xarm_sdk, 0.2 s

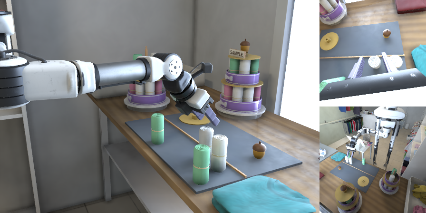R 685 -413 140, 66 -7 -74, -9 -100 1, 51. Base. Camera 33 -964 449, 62 72 -31, 76 -65 0
arm.set_servo_cartesian([685.3, -413.2, 140.1, 179.2, -41.9, -4.9])
arm.set_gripper_position(397)
base.move(0.0, 0.0, 0.0)

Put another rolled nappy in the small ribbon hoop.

arm.set_servo_cartesian([686.0, -412.0, 124.1, 179.2, -41.9, -5.0])
